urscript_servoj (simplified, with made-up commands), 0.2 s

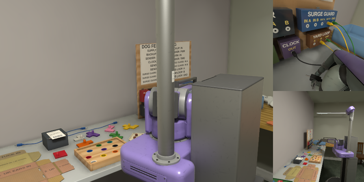R joints 71 82 262 30 -47 0, 420 -770 95, 47 16 -87, 27 -96 -4, 0, tips 15 36 122, 16 60 122, 6 33 73, -8 29 66, -17 31 58. Torso joints 686. Base. Camera -450 776 626, 63 -74 -22, -76 -64 -3
servoj([1.2479, 1.4353, 0.262, 0.5276, -0.8124, -0.0055])
rq_move(255)
set_thumb([0.015, 0.036, 0.122])
set_index([0.016, 0.060, 0.122])
set_middle([0.006, 0.033, 0.073])
set_ring([-0.008, 0.029, 0.066])
set_little([-0.017, 0.031, 0.058])
set_torso([0.686])
set_base([0.000, 0.000, 0.0000])

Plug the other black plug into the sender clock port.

servoj([1.1768, 1.4861, 0.239, 0.3093, -0.7589, 0.3399])
set_thumb([0.017, 0.047, 0.118])
set_index([0.017, 0.052, 0.120])
set_middle([0.007, 0.033, 0.071])
set_ring([-0.008, 0.029, 0.064])
set_little([-0.017, 0.031, 0.059])
set_base([0.000, 0.000, -0.0001])
